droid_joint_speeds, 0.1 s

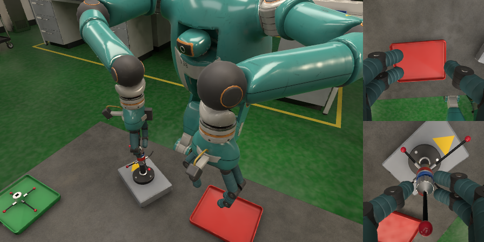R joints 105 23 -85 73 -88 78 36, 502 59 155, 0 1 -100, -81 -58 -1, 23, tips 0 -20 146, 12 20 147, -12 20 147. L joints 87 70 -66 87 -89 87 -54, 546 318 216, 1 0 -100, 0 -100 0, 47, tips 0 33 146, 12 -31 147, -12 -31 147. Torso joints 443. Base. Camera 826 458 613, -64 -49 -59, -61 80 -1

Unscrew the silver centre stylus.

[0.02, 0.01, -0.02, 0.01, 0.02, 0.02, 2.07, 0.82, 0.000, 0.000, 0.000, 0.000, 0.000, 0.000, 0.000, 0.000, 0.000, 0.00, 0.00, 0.00, 0.00, 0.00, 0.00, 0.00, 0.62, 0.000, 0.000, 0.000, 0.000, 0.000, 0.000, 0.000, 0.000, 0.000, 0.000, 0.000, 0.000, 0.00]
